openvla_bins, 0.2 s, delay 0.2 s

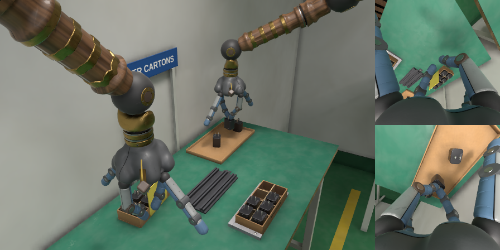R 182 -43 1334, 4 89 46, -64 -33 70, 0, tips 0 -8 178, 136 0 166, 0 7 178, -139 0 163. L -87 190 707, 5 89 46, -58 40 -71, 16, tips 0 18 179, 146 0 158, 0 -17 179, -146 0 157. Camera 682, -4 -89 -45

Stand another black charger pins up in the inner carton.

131 142 94 129 151 140 0 128 128 128 127 128 129 128 128 128 131 128 130 128 128 128 128 128 128 20 128 128 128 128 128 128 128 128 128 128 128 128
